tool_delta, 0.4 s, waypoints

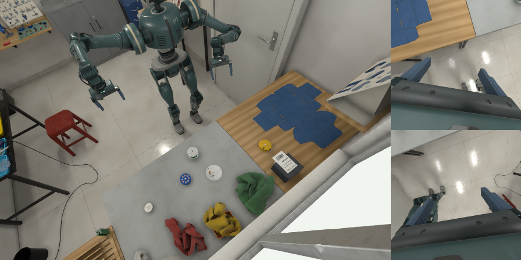R -521 714 621, 0 100 0, -85 0 -52, 110. L 80 874 921, 14 91 -40, -99 10 -10, 110. Base. Camera 1116, -9 86 51, 99 11 0

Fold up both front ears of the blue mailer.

R493506507500499504500 L441443537522512485500
